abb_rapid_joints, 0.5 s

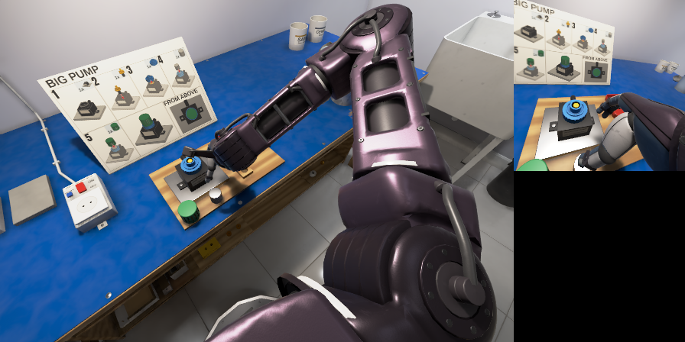R joints 111 50 -136 132 32 -64 146, 466 -157 132, 20 36 -91, 83 -56 -4, 67, tips 13 0 104, 20 79 105, 5 79 105, -8 34 56, -18 32 50. Torso joints 626. Base. Camera 111 -46 579, 48 -36 -80, -60 -80 0
MoveAbsJ [110.5,50.4,-136.1,132.3,32.1,-63.5,146.1], vmax, fine, tool0;
g_MoveTo 66.6;
Set_thumb [12.6,-0.3,104.1];
Set_index [20.4,78.9,105.3];
Set_middle [5.5,78.8,105.2];
Set_ring [-8.1,33.6,55.8];
Set_little [-17.6,32.3,49.9];
Set_torso [626.1];
Set_base [0.0,0.0,0.0];

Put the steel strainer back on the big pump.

MoveAbsJ [84.9,67.9,-126.6,137.2,-4.5,-60.3,154.3], vmax, fine, tool0;
Set_thumb [12.7,-0.4,104.1];
Set_index [20.2,79.4,105.3];
Set_middle [5.8,78.6,105.2];
Set_ring [-8.2,33.8,55.1];
Set_little [-17.9,32.8,49.4];
Set_torso [628.8];
